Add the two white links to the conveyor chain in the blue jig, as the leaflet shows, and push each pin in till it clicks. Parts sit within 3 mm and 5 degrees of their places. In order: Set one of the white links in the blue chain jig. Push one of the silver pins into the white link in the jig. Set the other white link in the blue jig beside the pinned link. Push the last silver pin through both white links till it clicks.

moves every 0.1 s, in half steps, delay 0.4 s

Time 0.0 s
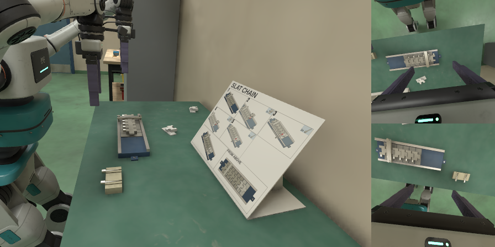C522 R434557421500600500530500405128e428501346 L436545497500600500470500595128e383497546

hold
B504500494
B515500479
B527499462
L508504498 B534498453
R504502498 B533499455
B523500467
B510500484
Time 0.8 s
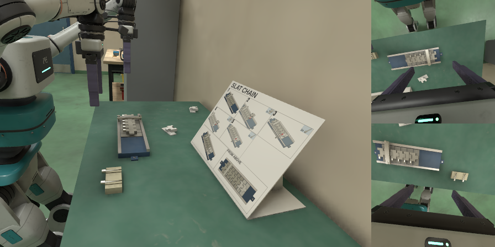C522 R436556418500600500526500403128e428501345 L442545494501600500474500597128e388497546

L494496502 B501499490
B498500479
B498500462
B499500448
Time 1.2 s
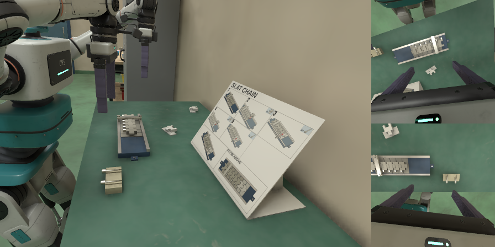C522 R446557410500600500514500401128e428501338 L461546484500600500486500599128e415497542

B500500439
L500500498 B501500434
B501500434
B500500439
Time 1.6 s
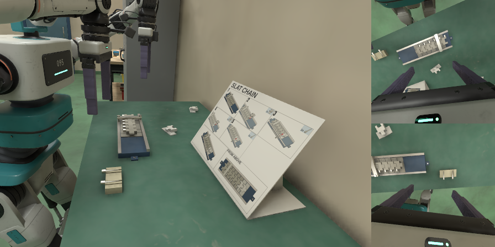C522 R441557400500600500503500400128e416501330 L464545473500600500497500600128e426497535

B500500448
B500500460
L500500502 B500500475
hold
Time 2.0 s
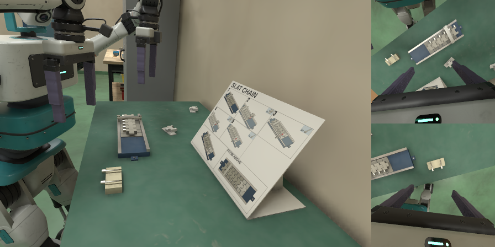C522 R433557386500600500485500401128e398501323 L468546454500600500515500599128e440497523

R500500502 L500500504
hold
hold
hold
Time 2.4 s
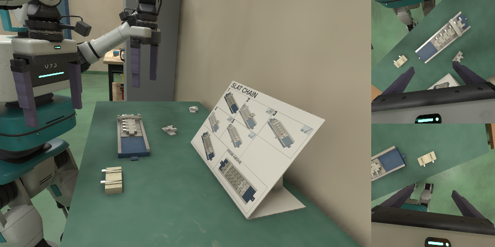C522 R426557378500600501475501403128e382501319 L468545442500600500525500597128e449497512

hold
L502502500
L506504498498502498500
L512508493496502496500
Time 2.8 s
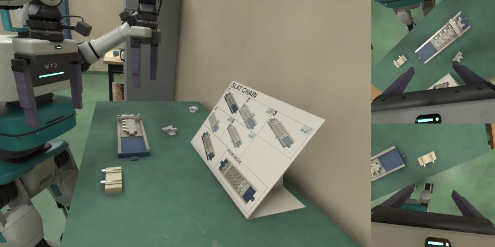C522 R426557379500600500475500403128e382501319 L468545443500600500525500597128e449498513

L518512491496504494500e510518504
L522516491494504492500e514524505
L527520489492506492500e512526507
L533522484490506491500e514530509
L539522480487506487500e515534511
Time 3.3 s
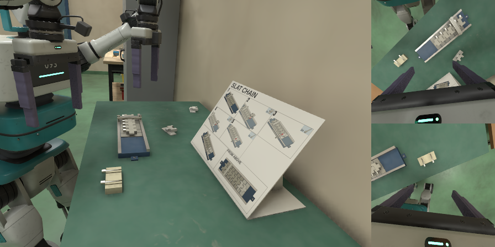C522 R426557379500600500475500403128e382501319 L470546442502600498526501597128e449498513

L545524480487508483500e515540513
L549526480485510481500e517546513
L555524477483508481500e515550517
L559520477481508477500e513554519
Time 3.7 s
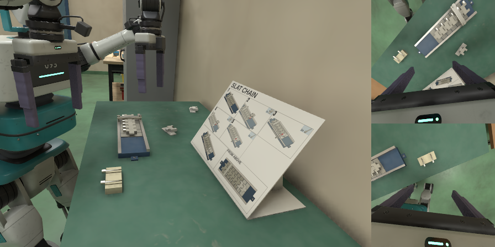C522 R426557379500600500475500403128e382501319 L476551439508599492530505595128e453504514

L563516481481508473500e511560523
L567514483481508471500e509562524
L572510488480506467500e505566526
L574502494482506465500e501568526
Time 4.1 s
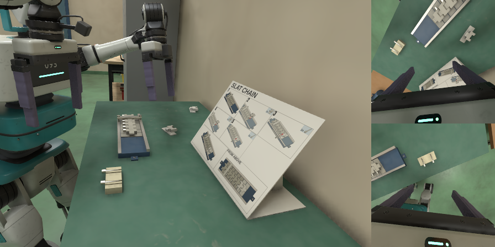C522 R426557379500600500475500403128e382501319 L487556434520596480537511592128e456514517

L576494502482504461500e495568530
Re500500500 L577486512484502457500e490572533
L575480524486500455500e484574537
L574472536490498450500e478572539
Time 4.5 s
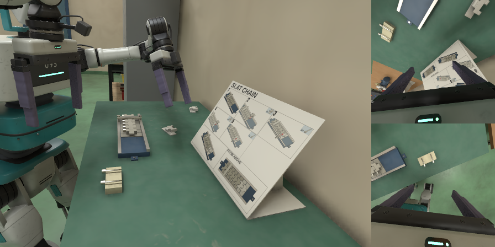C522 R426557379500600500475500403128e382501319 L502559431539585465546515588128e458528522

L571464551493496446500e472570539
L561458563497494444500e466568540
L552450574503492442500e460564542
L540440578511492437500e458554540
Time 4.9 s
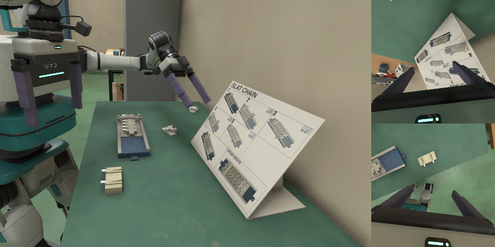C522 R426557379500600500475500403128e382501319 L519556434562564455552510585128e456544529

L526432575519494433500e454546542
L509424556528500427500e456534538
L493426518538510424500e464518534
L481442477545520430500
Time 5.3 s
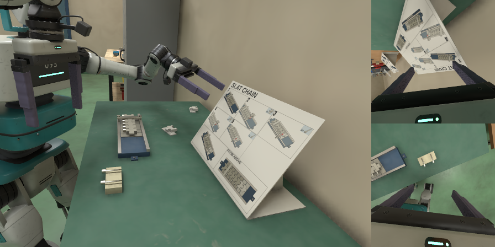C522 R426557379500600500475500403128e382501319 L532547447584532457549489587128e449558538

L475466447547526440500
L469486433546530448500
L467500432544532452500
L465514438546532452500
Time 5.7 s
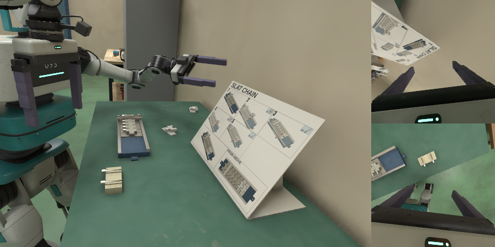C522 R426557379500600500475500403128e382501319 L534530458589489455531442575128e438565548

L465526450546532454500
L470538463546532458500
L477550479550530460500
L486562501554526459500e506458506
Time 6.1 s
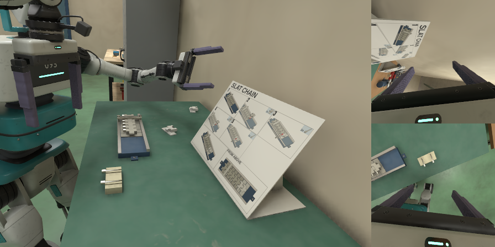C522 R426557379500600500475500403128e382501319 L528527445571477434516413547128e439562549

L499574524558522463500e502464506
L517584551565518469500
L530590581567512477500
L539592610569506483500
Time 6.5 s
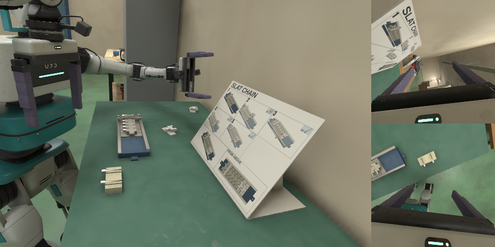C522 R426557379500600500475500403128e382501319 L522535436546486412491401511128e440554550

L545590638570500491500
Re498500500 L546594664570494499500e492458510
L539578676564492503500e490460508
L525554681558488507500e490468508
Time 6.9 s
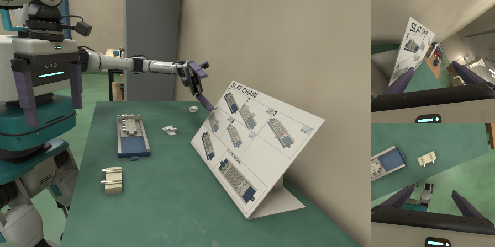C522 R426557379500600500475500403128e382501319 L525553448534521408466412467128e440546552

L511540682555484511500e486470509
L499530678551480514500e488470509
L488520671545480516500e490474506
L480510659539480516500
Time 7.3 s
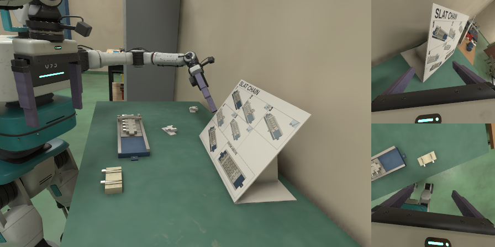C522 R426557379500600500475500403128e382501319 L534572482537562431464441428128e438537554

L471502642535480516500
L468498624529480517500
L467496606525482515500
L468494588519486513500e492486502
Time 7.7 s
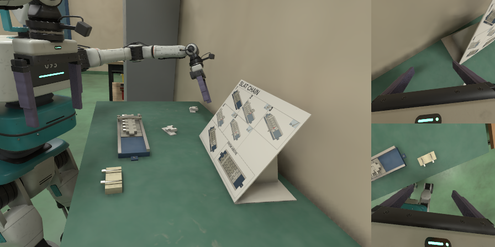C522 R426557379500600500475500403128e382501319 L533579527535588469482473405128e435530557

L473494567514488509500e494486502
L478494549512490507500
L484496533508492506500
L493498514
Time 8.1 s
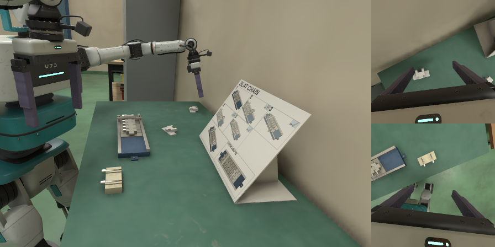C522 R426557379500600500475500403128e382501319 L526579552528596490497491400128e433529558

L498500504
hold
hold
L500518498500500502460
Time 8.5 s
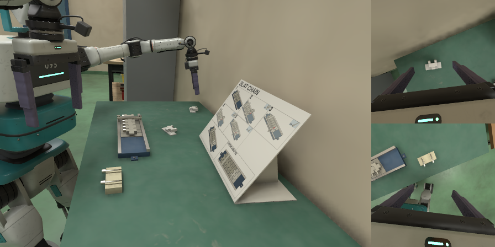C522 R426557379500600500475500403128e382501319 L521578564522597501506499400128e432527558

L500540500500500502460
L500560500502500500460
L500568500
L500556500500500500460
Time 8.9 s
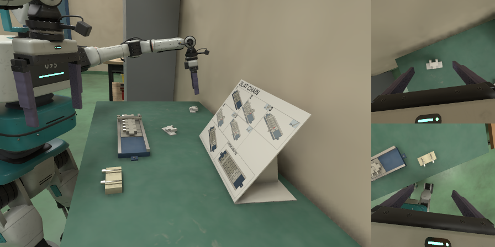C522 R426557379500600500475500403128e382501319 L520578565522598501506500400128e432527558

L500538500498500500460
L500518500500500500472
hold
hold
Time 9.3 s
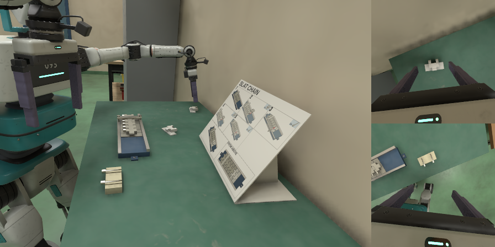C522 R426557379500600500475500403128e382501319 L520592565521598502506501400092e431531560

hold
L500500500
hold
hold
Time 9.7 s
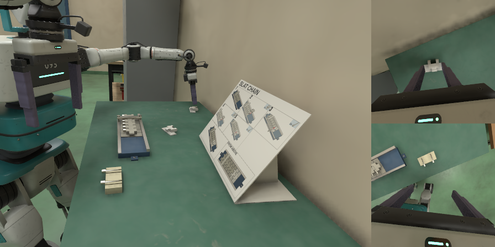C522 R426557379500600500475500403128e382501319 L520595565521598502506501400056e431532560

L500514500498500500500
L500530500
L500534500
L502532498500500498500
L500528500
L500524500
L500514500
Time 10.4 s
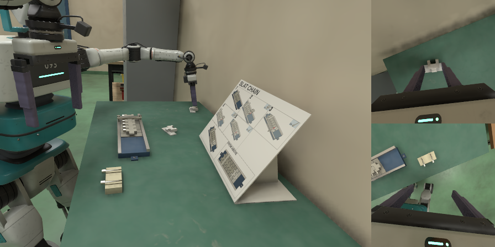C522 R426557379500600500475500403128e382501319 L520598565521598501506500400056e431533560

hold
hold
R500500500500500500460 L500500500500500500460
R500500500500500500460 L500500500500500500460
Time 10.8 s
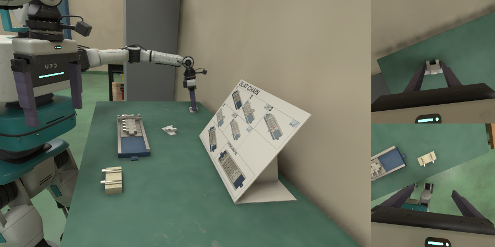C522 R426557379500600500475500403128e382501319 L521605565522598501506500400056e431535560

R500500500500500500460 L500500500500500500460
hold
R500500500500500500460 L500500500500500500460
R500500500500500500460 L500500500500500500490
R500500500500500500460 L500500500500500500490
R500500500500500500466 L500500500500500500490
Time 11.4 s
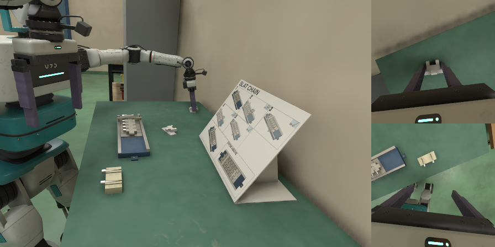C522 R426557379500600500475500403107e382501319 L521605564522598501506500400042e431535560

hold
hold
R502502500500498500500 L500496500
R510516506500492500500 L500476500
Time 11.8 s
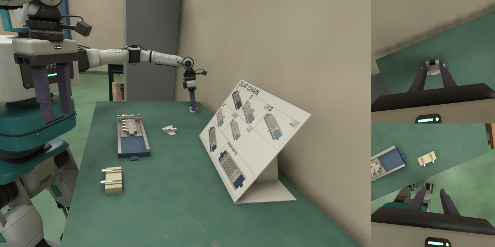C522 R426557379500600500475500403040e382501319 L521605565522598501506500400041e431535560

R521532511500486500500 L500454498
R531550515500476500500 L496438490
R541562518500468500500 L489432481500504500500
R545568522500466500500 L484450469500522500500
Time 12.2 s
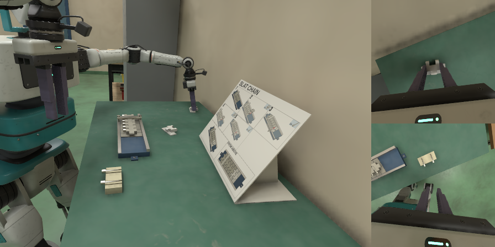C522 R426557379500600500476500403024e382501319 L521605565522598501506500400041e431535560

R545570522500466498500e547522516 L480474461500544502500e488490507
R545570522500466498500e543522516 L476490451498562502500
R543566520500468498500e543526518 L469496439498572502500
R537560516500472498500e535526514 L465500432500576500500
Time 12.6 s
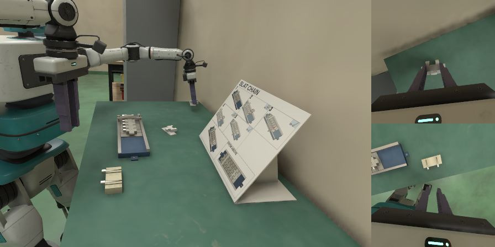C522 R434569383499600500496500400024e393507322 L519591561523597501503500400041e429532562

R527554511502478498500 L460500428500576500500
R514546507 L458500426498576502500
R508536504500498498500 L458500426498576502500
R502520500 L458500426498576502500
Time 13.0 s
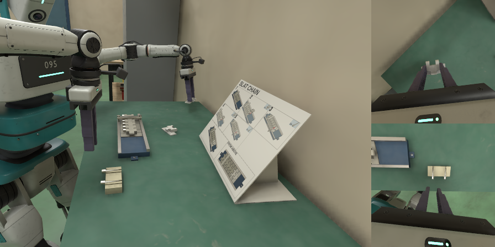C522 R443583387499600500519500402024e401511325 L514589551520598492462500408041e426532563

R500506500500500500500 L458500428500576500500
R500500500 L458500428500576500500
L456500428500576502500e517488487
L459500430498576502500
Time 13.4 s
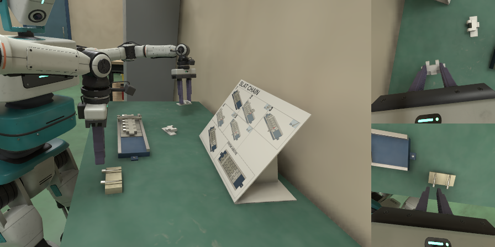C522 R447593389500600500528500404024e406516327 L505589535512598482417500445041e425533564

L459500432498576500500
R500500500 L457502432500576500500
L459500432500576500500
L461498432500576502500
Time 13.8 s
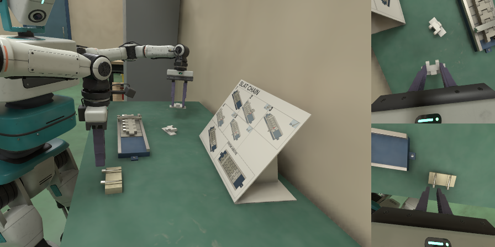C522 R447594389500600500529500404024e406516327 L496589519500598479400500501041e427532562

L461500434500576502500e536488466
L459500434500576500500e536482462
L461500434500576500500
L463500436500576500500
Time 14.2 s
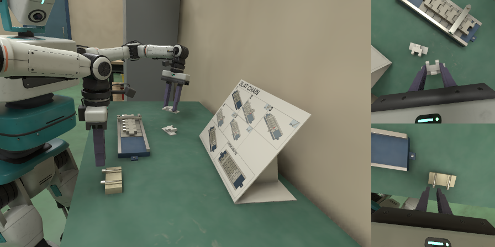C522 R447594389500600500529500404024e406516327 L487589503488598482418500557041e433530558

L463500434498576502500
L463500434498576502500
L463500436500574500500
L463500436500574500500e533484438
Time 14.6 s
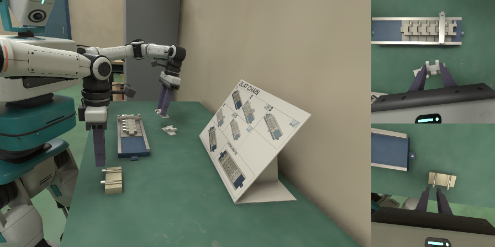C522 R447594389500600500529500404024e406516327 L478589488480598493464499593041e442527549

L465500434498576500500
L467500434498576500500
L467500434500574500500
L467500436500574500500
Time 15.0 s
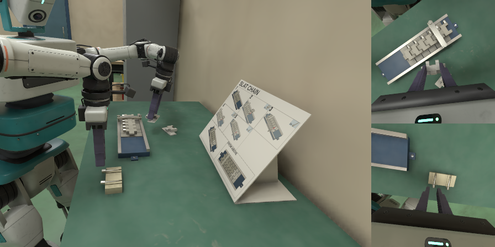C522 R447594389500600500528500404024e406516327 L468589472479598507529499596041e453525534

L469502439498572500500e517494429
L478506453498558500500e509492445
L486512469498538500500e506500464
L491522482498518500500
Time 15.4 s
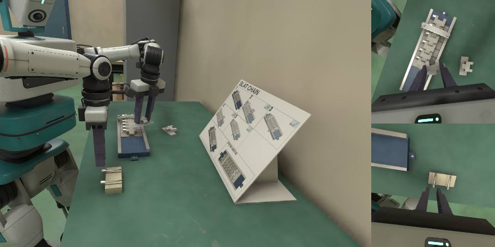C522 R447594389500600500528500404024e406516327 L462589459485598517573499569041e458524521

L496530490
L498520496
hold
L500500500500500500500
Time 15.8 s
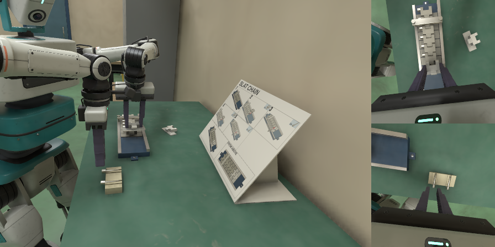C522 R447594389500600500528500404024e406516327 L457590448494598521595499531041e460523509

hold
hold
hold
hold
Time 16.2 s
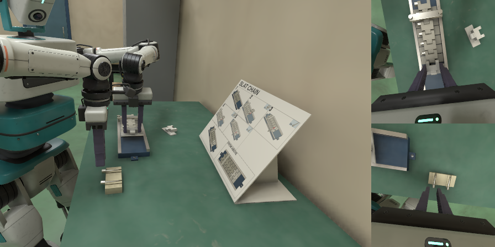C522 R447594389500600500529500404024e406516327 L456594447494598521596500529041e461525508

R500502500 L500502500
R500506500 L498506502
R500510498 L498510504
R500510498 L498510504
R500510500 L498510502
R500510500 L500510500
R498510500 L500510500
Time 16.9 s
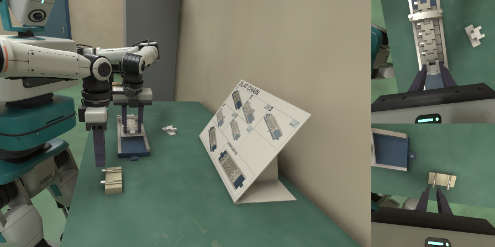C522 R447595389500600500528500404024e406516327 L456595447494598521596500529041e461525508

R498510498 L500510500
R500510498 L500510500
R500510500 L500510500
R500510500 L500508500
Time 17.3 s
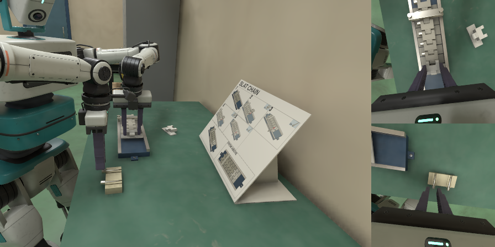C522 R447597388500600500529500404024e406517326 L456598447494598521596500529041e461526508

R500510500 L500504500
R500510500
R500510500
R500510500
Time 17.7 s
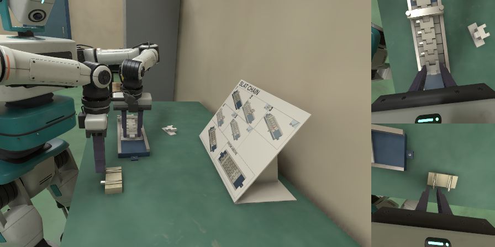C522 R447599388500600500528500404024e407519326 L456600448494598521596500529041e461528508

R500510500
R500506500
R500502500
hold
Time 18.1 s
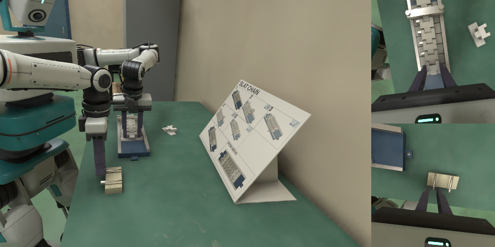C522 R447602388500600500528500404024e407520326 L456600447494598521596500529041e461528508

hold
R500500500500500500476 L500502500500500500515
hold
hold
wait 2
